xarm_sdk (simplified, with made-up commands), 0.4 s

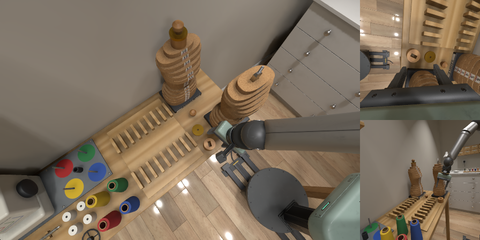R 541 254 132, 30 8 -95, 93 21 31, 66. Base. Camera 505 450 756, 28 -19 -94, -61 -79 -2
arm.set_servo_cartesian([540.8, 254.0, 132.0, 161.8, -0.8, 103.2])
arm.set_gripper_position(510)
base.move(0.0, 0.0, 0.0)

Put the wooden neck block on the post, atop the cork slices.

arm.set_servo_cartesian([547.4, 264.7, 65.1, 179.2, -0.2, 99.1])
base.move(0.1, 0.0, 0.0)
